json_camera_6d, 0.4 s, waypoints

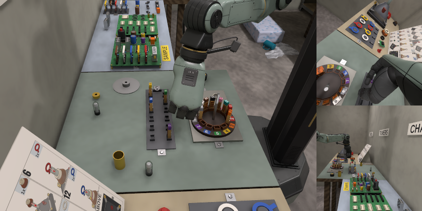R 74 19 698, -10 50 86, -18 84 -51, 6, tips 28 21 149, 27 50 139, 7 43 87, -13 42 77. Camera 572, 1 -75 -66
{"arm": {"position": [0.074, 0.019, 0.698], "rotation": [0.978, 0.210, -0.006, -0.184, 0.842, -0.507], "gripper": 0.006, "thumb": [0.028, 0.021, 0.149], "index": [0.027, 0.050, 0.139], "middle": [0.007, 0.043, 0.087], "ring": [-0.013, 0.042, 0.077]}}

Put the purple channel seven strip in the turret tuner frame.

{"arm": {"position": [0.069, 0.029, 0.687], "rotation": [0.880, -0.136, 0.456, 0.366, 0.804, -0.468], "gripper": 0.006, "thumb": [0.028, 0.022, 0.149], "index": [0.027, 0.050, 0.139], "middle": [0.007, 0.043, 0.087], "ring": [-0.013, 0.041, 0.077]}}
